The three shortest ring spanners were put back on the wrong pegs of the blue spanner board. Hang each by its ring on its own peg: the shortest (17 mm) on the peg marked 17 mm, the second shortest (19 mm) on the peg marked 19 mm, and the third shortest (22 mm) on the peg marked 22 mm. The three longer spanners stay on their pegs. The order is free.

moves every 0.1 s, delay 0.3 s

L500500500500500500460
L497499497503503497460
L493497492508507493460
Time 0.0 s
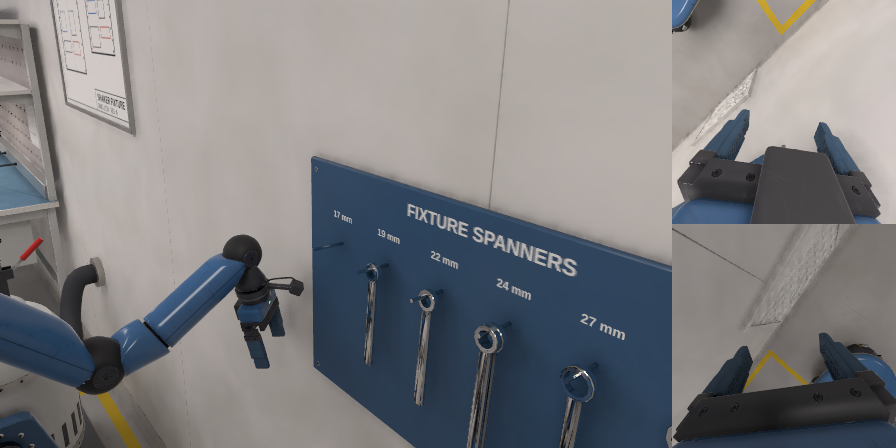C519 R502713403531592523491527404094e421667341 L468665512520598510522486597094e399641462

L492494487512509491460
L493490484513509490468
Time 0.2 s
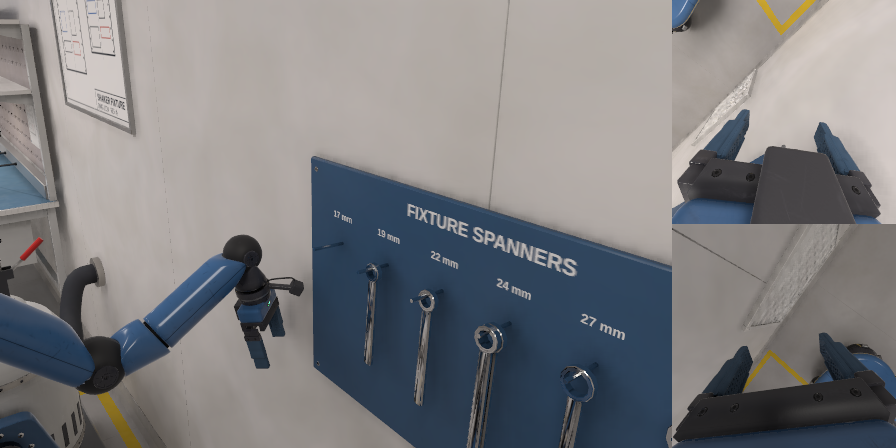C519 R503713403531592523491527404094e421667341 L468665512520597510522485596094e399641462

L496487482514509490500
L500485480514509491500
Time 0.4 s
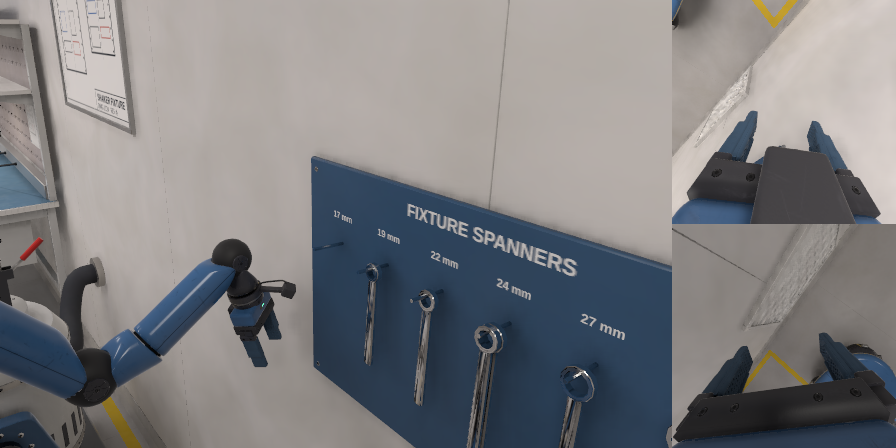C519 R503713403531592523491527404094e421667342 L466664510527595516527477593066e396645459

L503483480514509492500
L505482480514509492500
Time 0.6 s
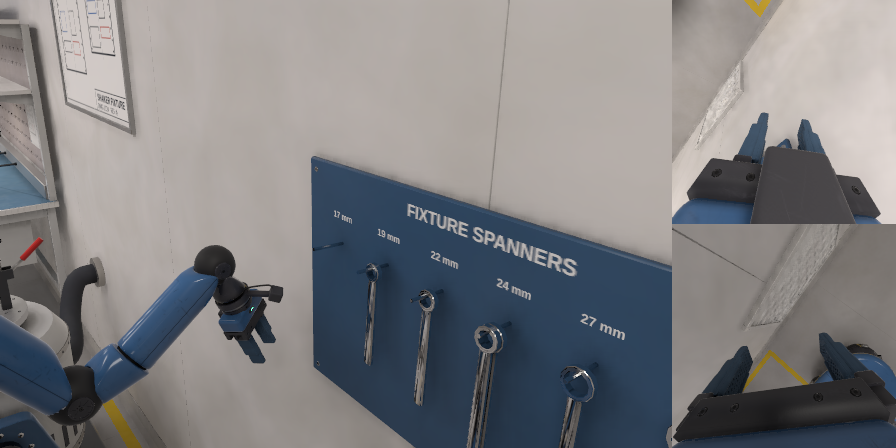C519 R502713403531592523491527404094e421667342 L465662506536590523531465588041e391651454

L507481480515508493500
L507480481516507493500
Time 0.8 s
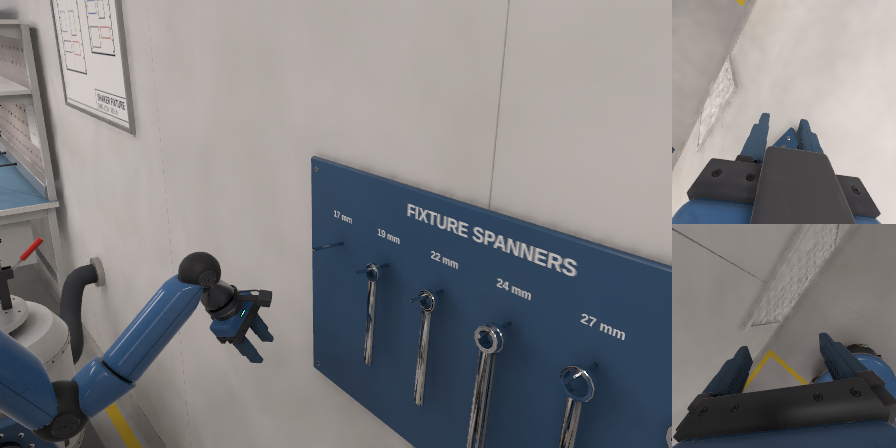C519 R502713403531592523491527404094e421667341 L465658502543585530534453581041e387655449

L508480481515509495500
L508480480514511500500
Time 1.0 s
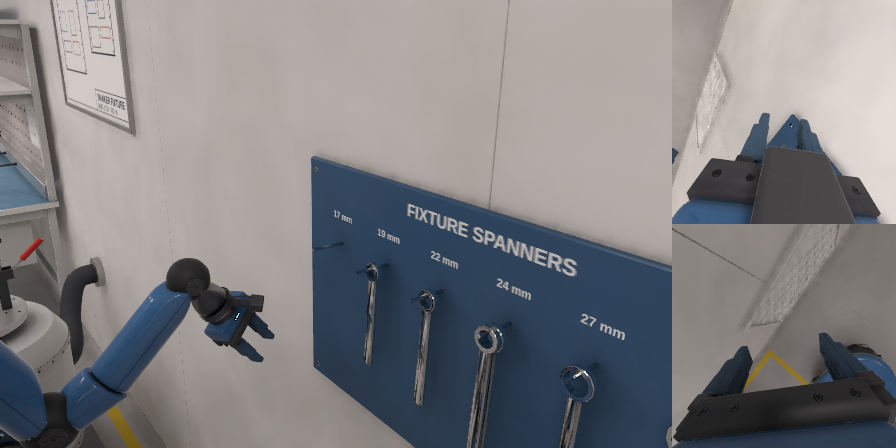C519 R503713403531592523491527404094e421667341 L466654498550578536536443573041e384657445

L509481481512512505500
L510482481511512507500
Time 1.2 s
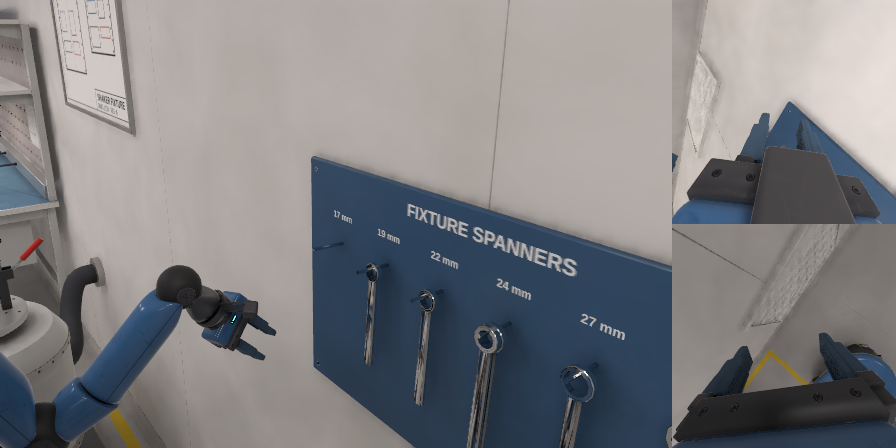C519 R502713403531592523491527404094e421667342 L469648492558569543539430560041e381660439

L510482481511512508500
L510482481511512508500
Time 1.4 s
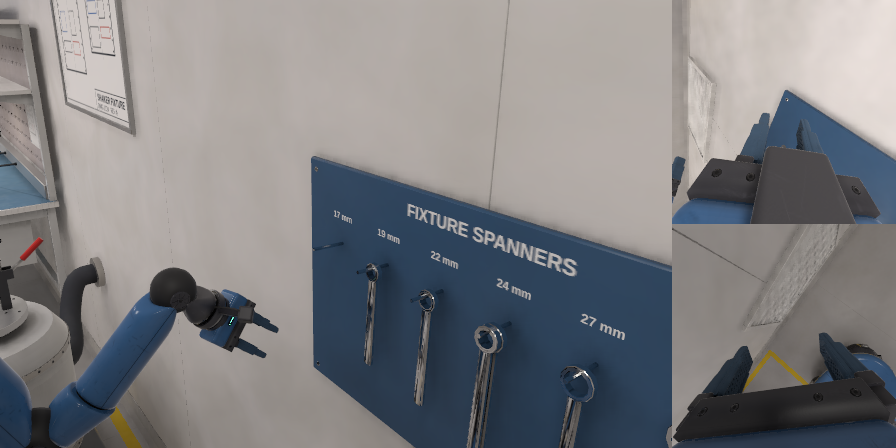C519 R502713403531592523491527404094e421667342 L470645489559567545544427552041e382660438

L510482481511512508500
L510481481511512508500
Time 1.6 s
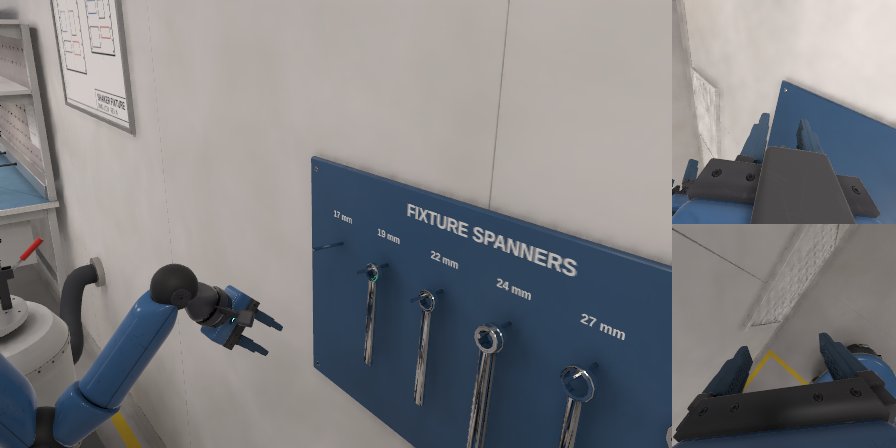C519 R502713403531592523491527404094e421667341 L472641485559567545552426541041e384659437

L511481482511513508500
L512482483510513509500
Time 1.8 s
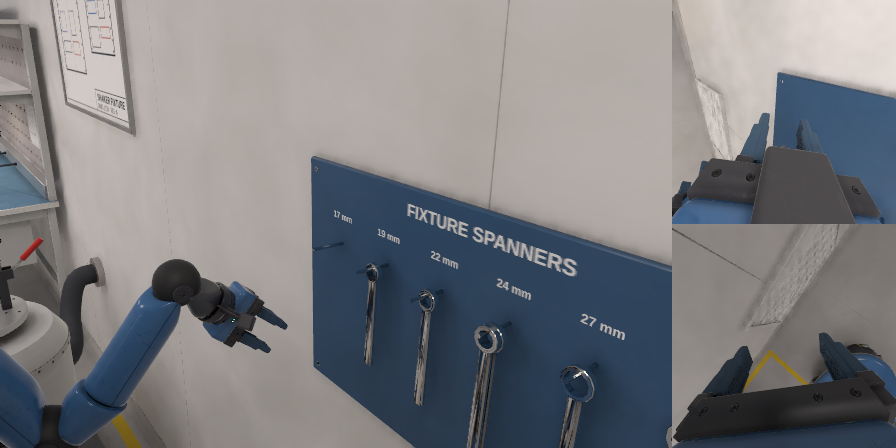C519 R503713403531592523491527404094e421667342 L475636479559567545562426527041e390657436

L513482483510512509500
L513481483511512508500
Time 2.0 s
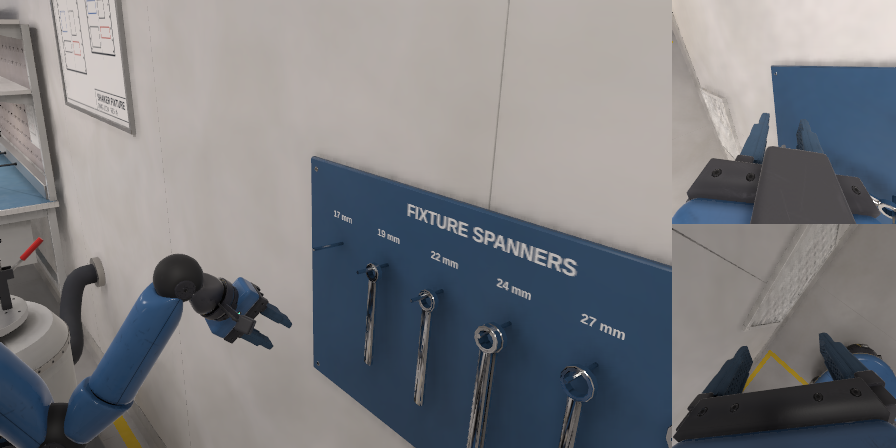C519 R502713403531592523491527404094e421667341 L477632475560566545569429514041e394655435

L513481483511512508500
L513481484511512508500
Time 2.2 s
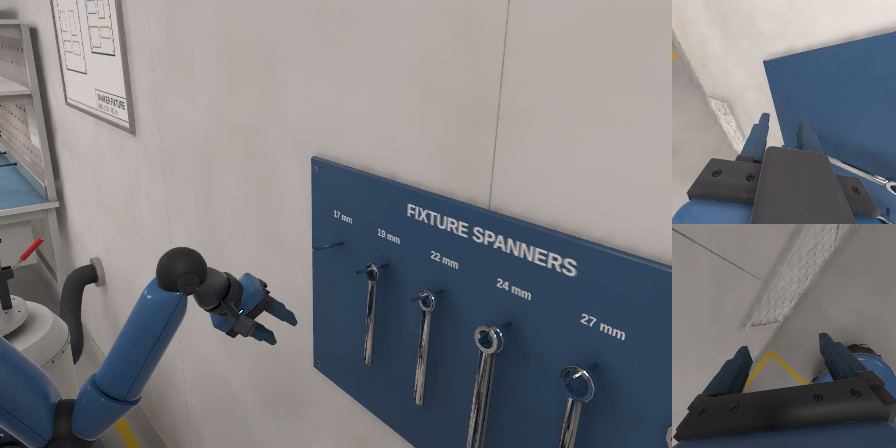C519 R502713403531592523491527404094e421667341 L480629473559567544573432505041e396653435

L514481484511512508500
L514482484511513508500
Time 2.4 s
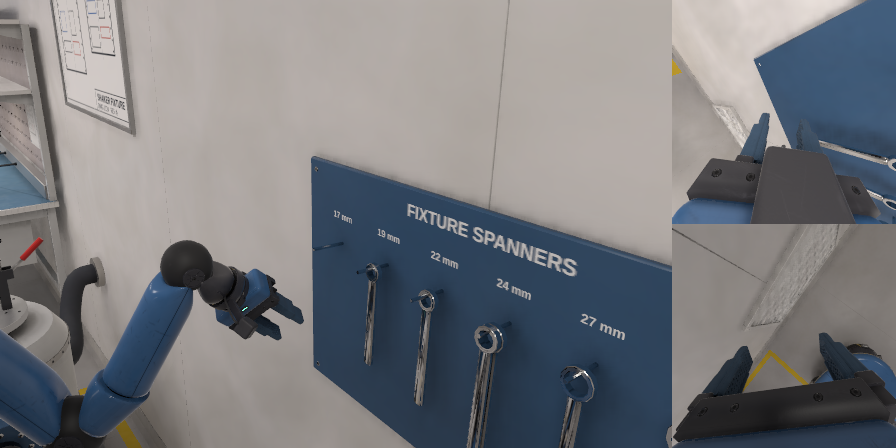C519 R503713403531592523491527404094e421667341 L482625469559567545577437492041e401651433

L515482484510513508500
L515481485510512508500
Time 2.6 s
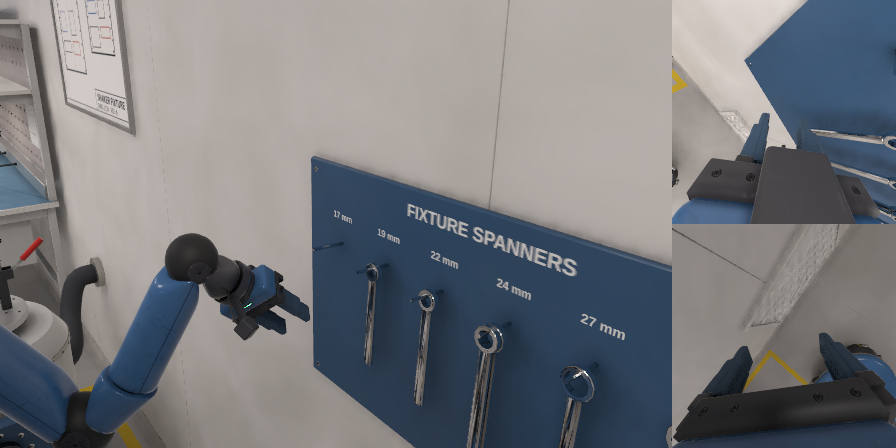C519 R503713403531592523491527404094e421667341 L486621465559567545580443479041e405648432

L515481486511512508500
L516482487511512508500
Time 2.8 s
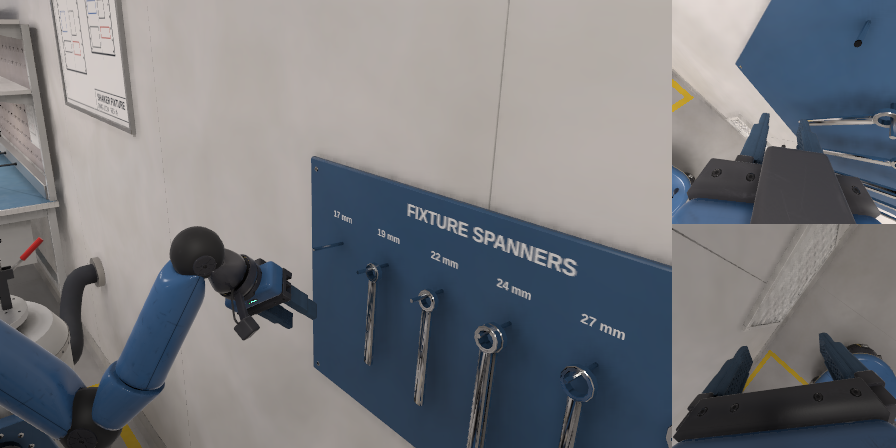C519 R502713403531592523491527404094e421667341 L489617462559567545580451467041e409645430

L515484488511512508500
L514485490511512508500
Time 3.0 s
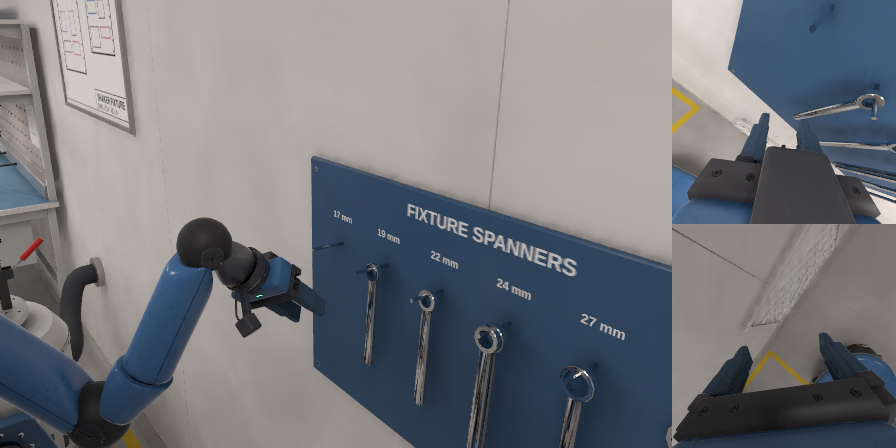C519 R503713403531592523491527404094e421667341 L492612458559567545580459456041e413641429

L513487492511513508500
L512489493511513508500
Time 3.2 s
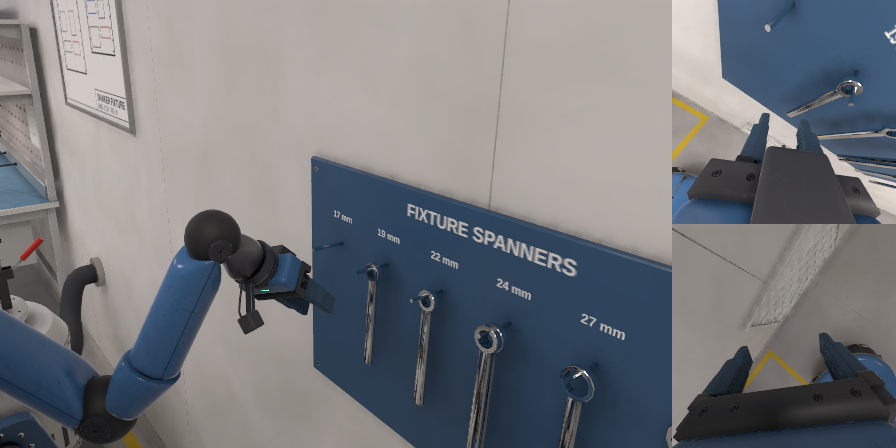C519 R503713403531592523491527404094e421667341 L497608455559567545577471443041e418635426

L511490494511512508500
L510491496510512508500
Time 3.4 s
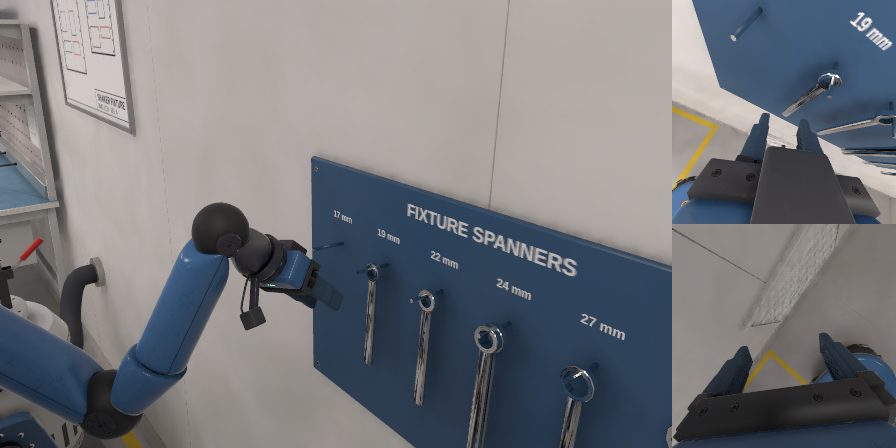C519 R503713403531592523491527404094e421667341 L499605454559567545574478436041e420634425

L507494497508509506500
hold
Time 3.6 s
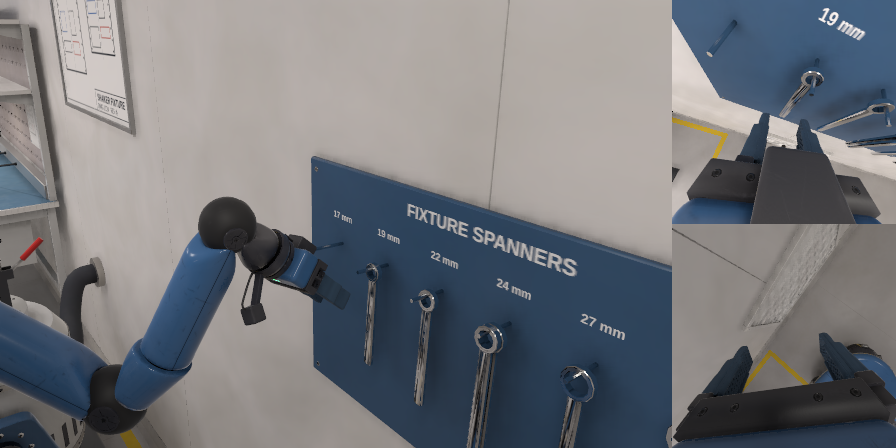C519 R503713403531592523491527404094e421667341 L502603452559567545567491426041e423630424

hold
hold
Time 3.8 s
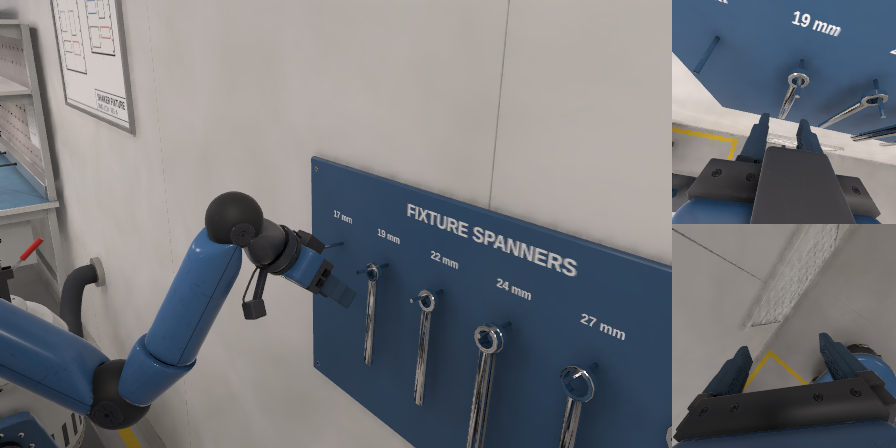C519 R503713403531592523491527404094e421667341 L504602451559567545562498421041e424628424

hold
L510505506
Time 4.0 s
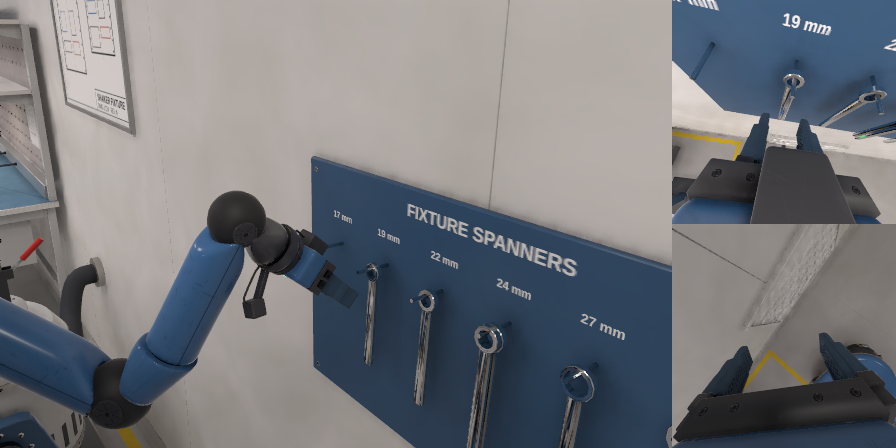C519 R503713403531592523491527404094e421667341 L504601451559567545561500420041e424628424

L521510512
L523511514
L521510514
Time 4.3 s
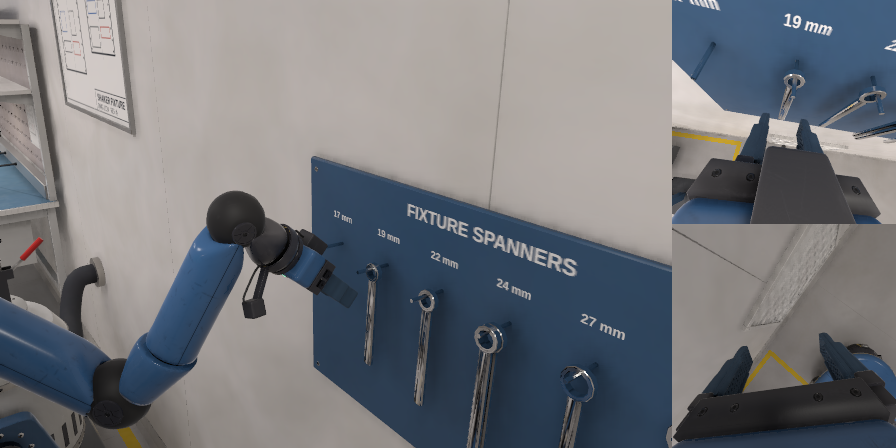C519 R502713403531592523491527404094e421667341 L506602452559567545561500421041e424627424

L517508512
L513506509500501499500
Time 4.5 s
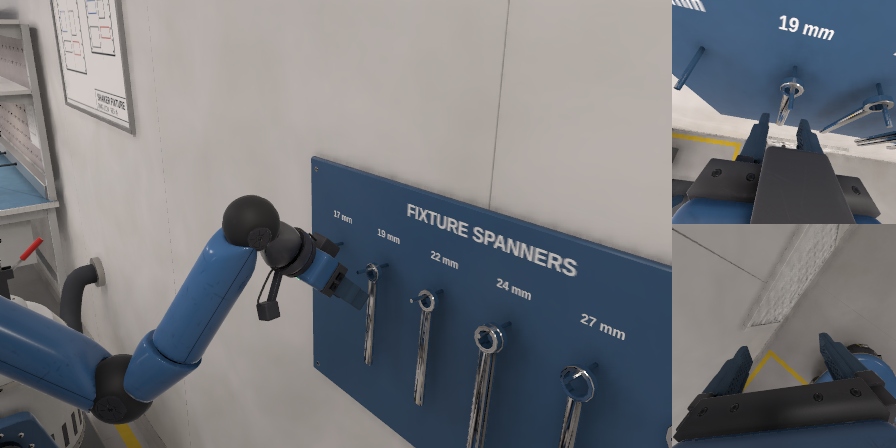C519 R502713403531592523491527404094e421667341 L510604454559567545561500421041e425627425

L507503505
hold
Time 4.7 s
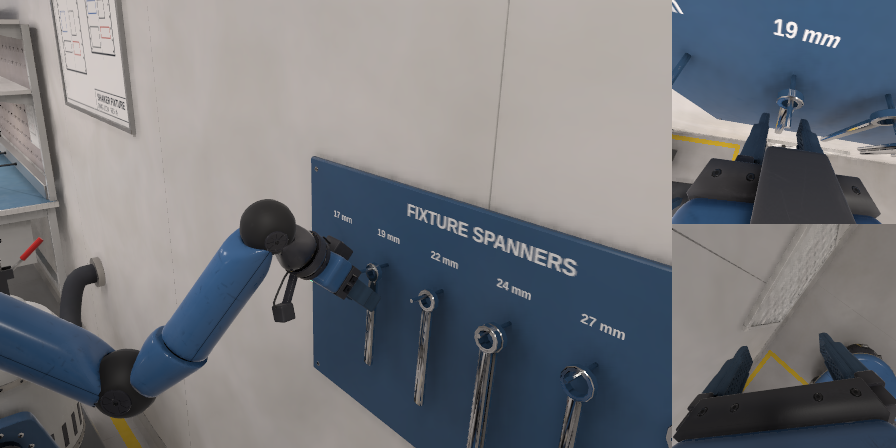C519 R503713403531592523491527404094e421667341 L514607458558567545561501421041e425626427

L500500500
hold
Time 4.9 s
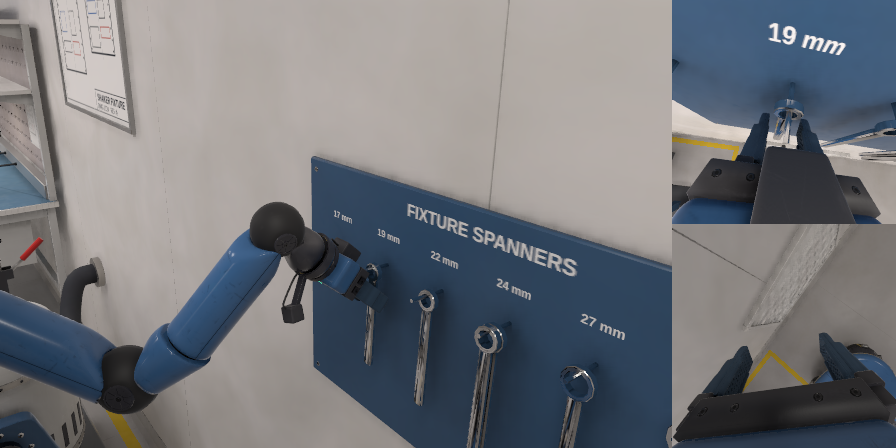C519 R503713403531592523491527404094e421667341 L517608459559567545560500420041e426625428

L500500500500500500460
hold
hold
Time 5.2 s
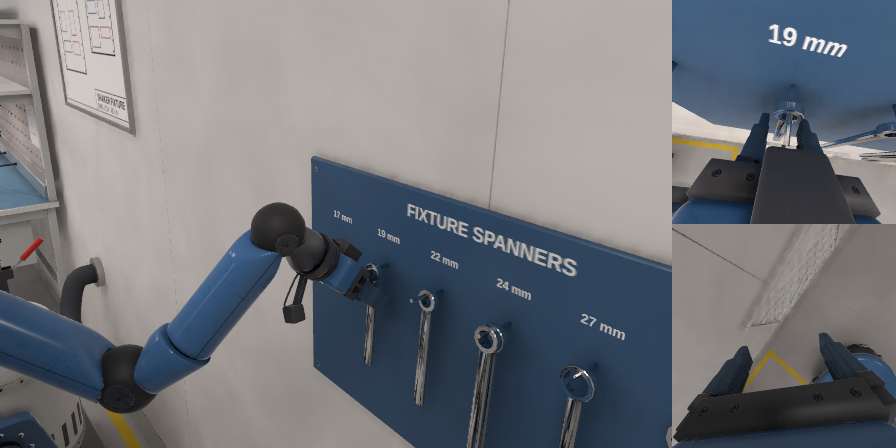C519 R502713403531592523491527404094e421667341 L517608460559567545560500420041e426625428

hold
hold
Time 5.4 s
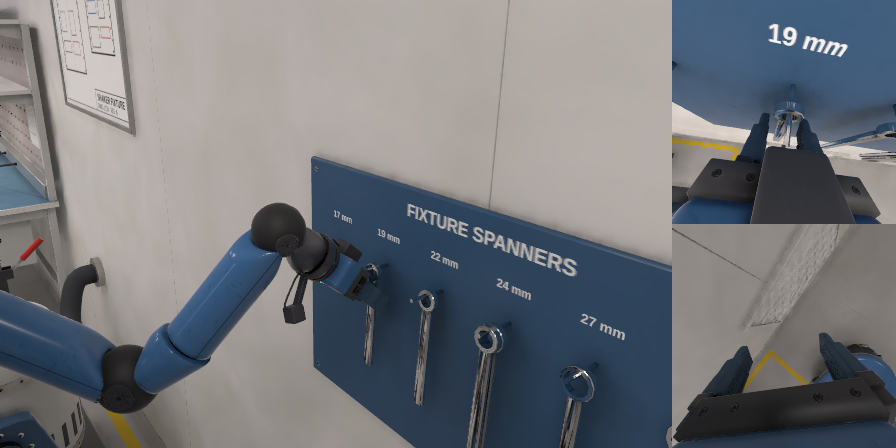C519 R503713403531592523491527404094e421667341 L517608460559567545560500420041e426625429

hold
L499499499
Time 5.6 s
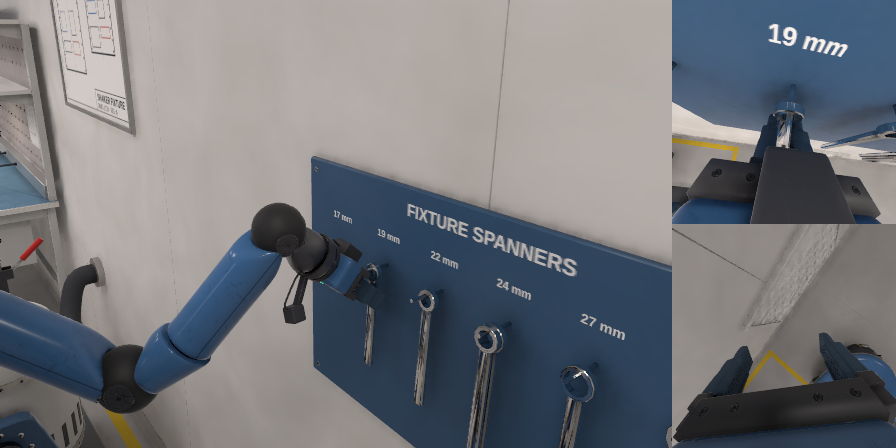C519 R503713403531592523491527404094e421667341 L517608460559567545560500420018e426625429

L497497498
L495494496
L491495493
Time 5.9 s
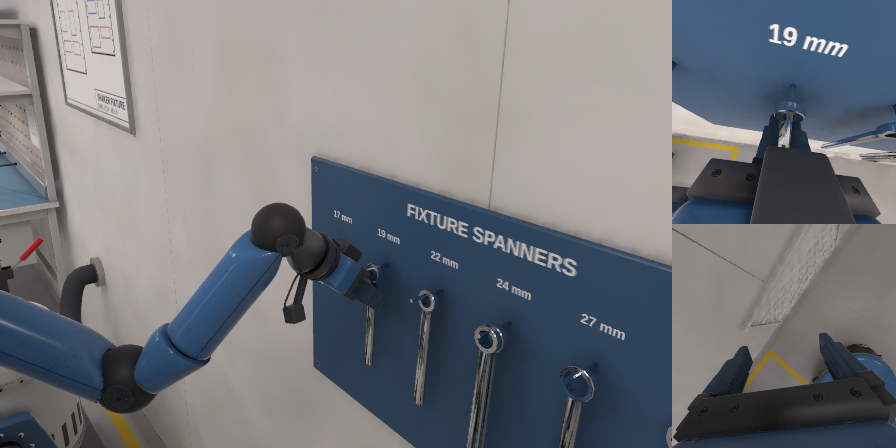C519 R503713403531592523491527404094e421667341 L517608460559567545560500420018e426625429

L486496490
L482498487
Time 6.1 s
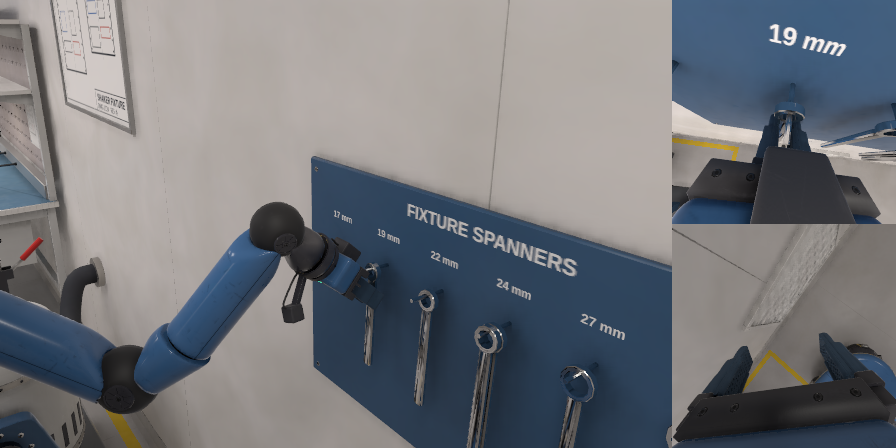C519 R503713403531592523491527404094e421667341 L516607459559567545560500420018e426625428

L480498488
L475499497
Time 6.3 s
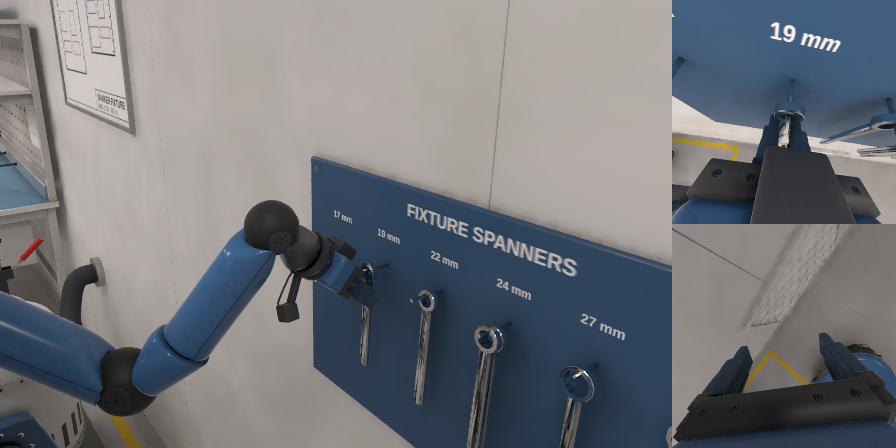C519 R503713403531592523491527404094e421667341 L514606457559567545560500420018e425625428

L471498510
L469499524
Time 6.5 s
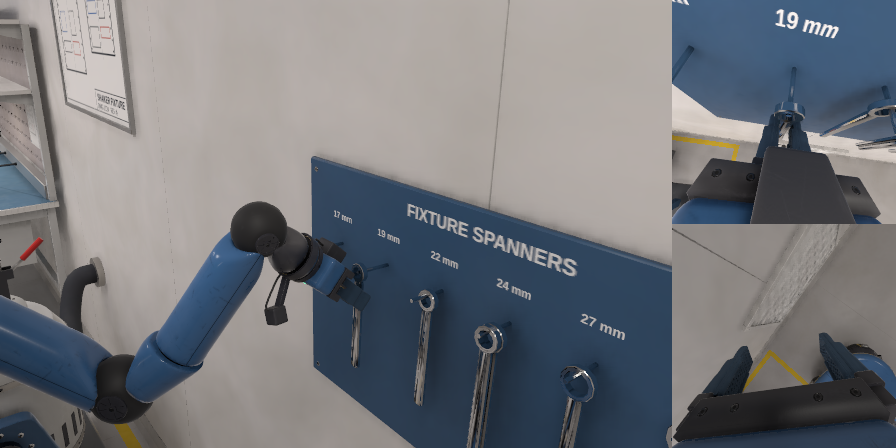C519 R503713403531592523491527404094e421667341 L510606454560567545560500420018e424627426

L470500534
L473500537
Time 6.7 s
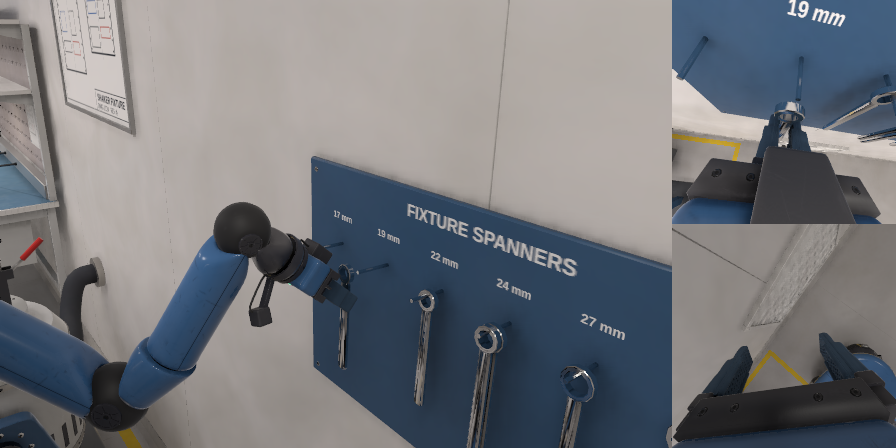C519 R503713403531592523491527404094e421667341 L504606454560567545560500420018e422630425

L478499533
L486499527
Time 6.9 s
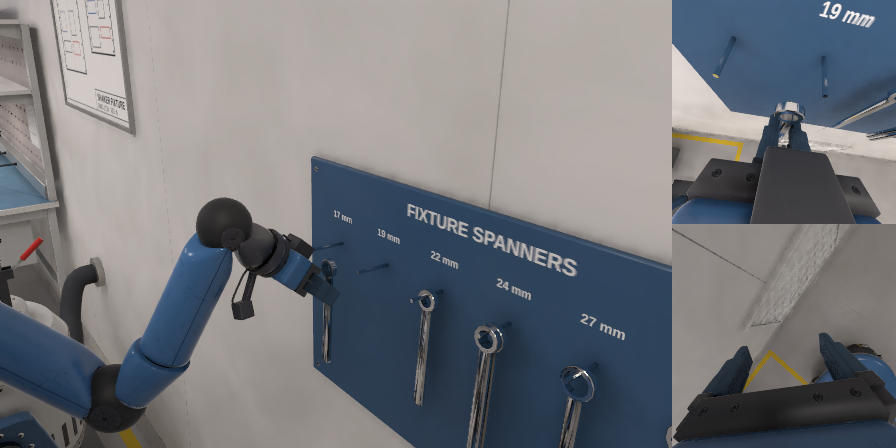C519 R503713403531592523491527404094e421667341 L498606460560567545560500420018e420633428

L493499521
L498499512
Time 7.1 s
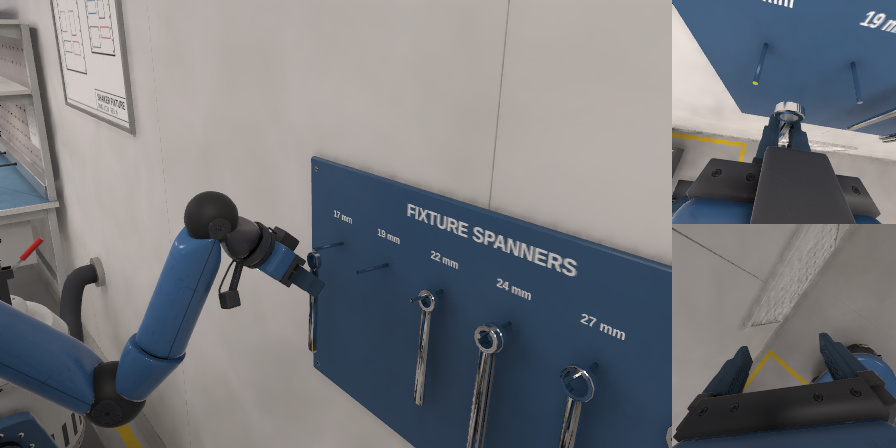C519 R502713403531592523491527404094e421667341 L492606468560567544560500420018e418635433

hold
hold
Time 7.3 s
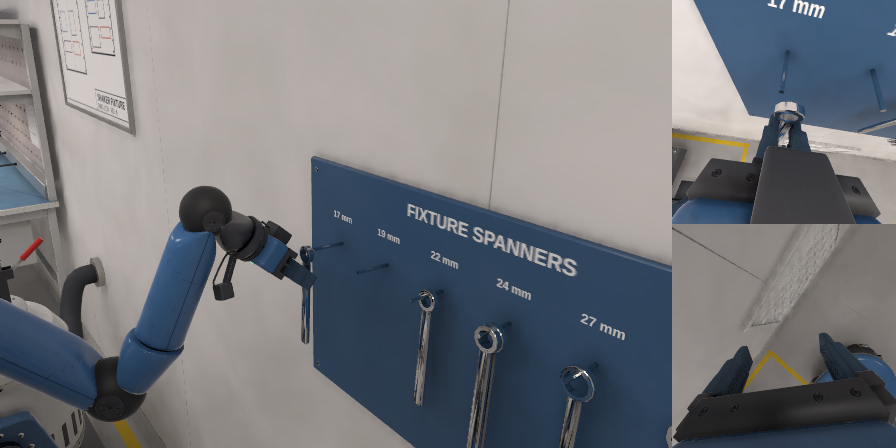C519 R502713403531592523491527404094e421667342 L489606474560567545560500420018e416636438

hold
hold
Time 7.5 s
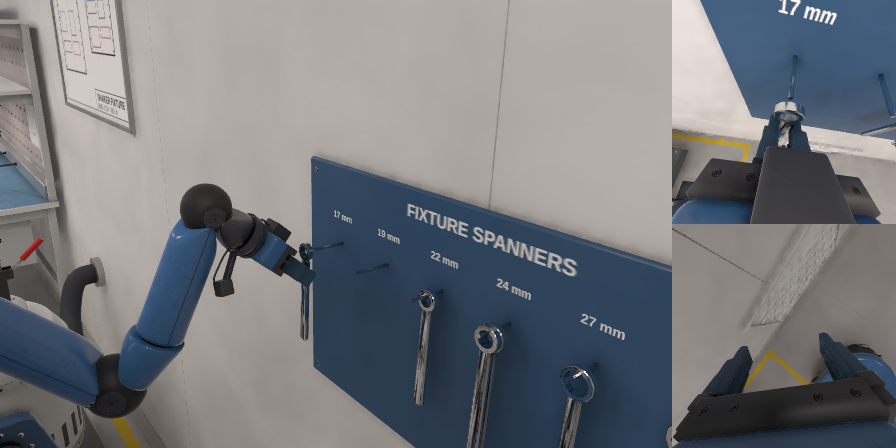C519 R503713403531592523491527404094e421667341 L489606476559567545560500420018e416636440

L507500506
L515501512
L519501514
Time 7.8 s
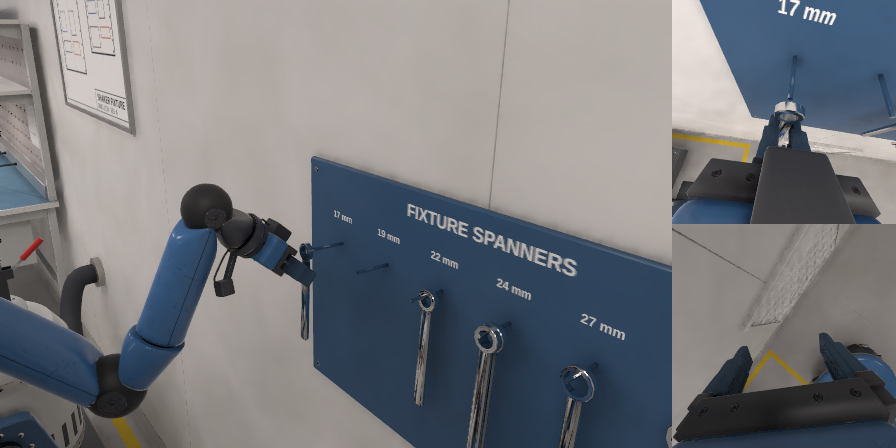C519 R503713403531592523491527404094e421667341 L489606476559567545560500420018e416636440

L518501513
L513503509
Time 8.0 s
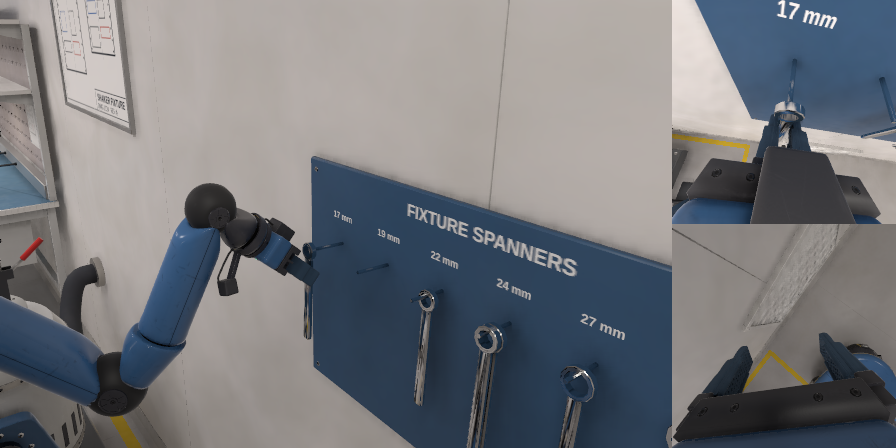C519 R502713403531592523491527404094e421667341 L492606478559567545560500420018e417634441

L507504505
L502502502
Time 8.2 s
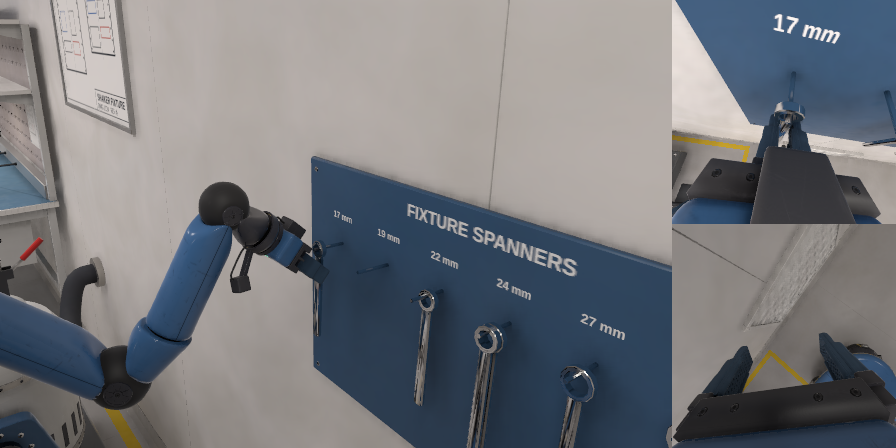C519 R503713403531592523491527404094e421667341 L497607482559567545560500420018e418632442

hold
hold
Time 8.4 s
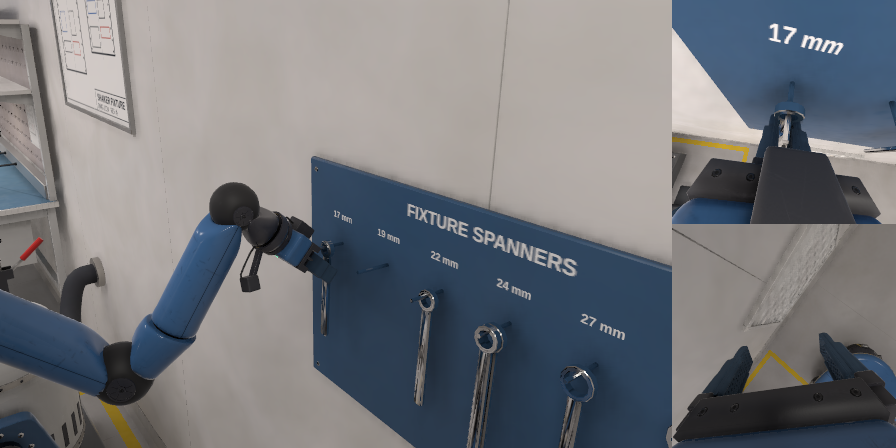C519 R503713403531592523491527404094e421667342 L499608483559567545560500420018e418632443

hold
L500500500500500500523
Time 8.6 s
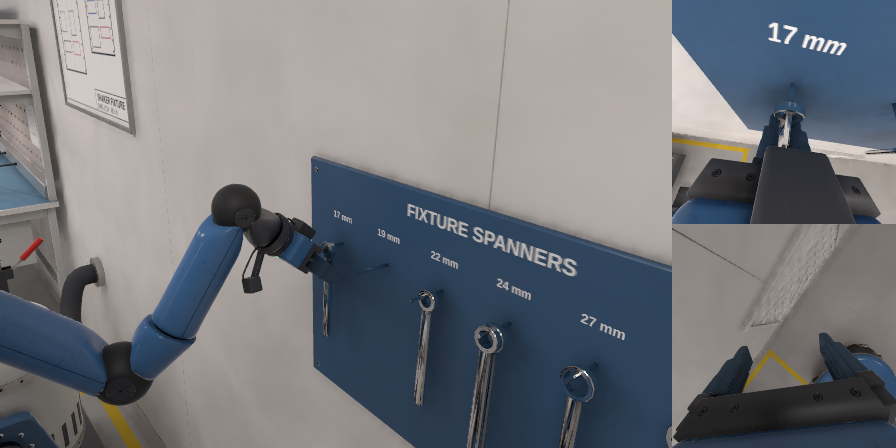C519 R503713403531592523491527404094e421667342 L499608483559567545560500420018e418632443

hold
hold
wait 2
